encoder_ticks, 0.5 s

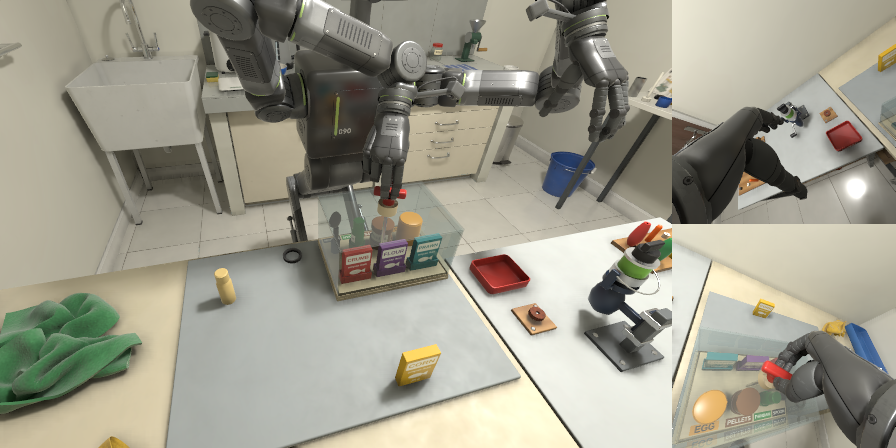R joints 145 17 -113 117 -83 85 -58, 421 -59 207, 0 1 -100, 86 -52 -1, 12, tips 15 34 124, 24 60 125, 7 61 125, -10 40 61, -21 40 55. L joints 104 54 -47 108 77 -111 46, 465 274 326, 0 0 -100, -100 0 0, 96, tips 15 12 123, 21 -106 124, 4 -106 125, -13 -107 122, -28 -104 102. Torso joints 203. Base. Camera 886 -328 550, -73 25 -64, 31 95 2
3703,2239,761,3379,1102,3011,1386,12,15,34,124,24,60,125,7,61,125,-10,40,61,-21,40,55,3226,2659,1510,3282,2928,787,2568,96,15,12,123,21,-106,124,4,-106,125,-13,-107,122,-28,-104,102,203,0,0,2048

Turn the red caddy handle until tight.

3690,2101,705,3181,1336,3172,1709,0,19,67,108,21,44,118,5,43,117,-10,41,58,-21,41,52,3226,2659,1510,3283,2929,787,2569,96,15,12,123,21,-106,124,4,-106,125,-13,-107,122,-28,-104,102,203,0,0,2048
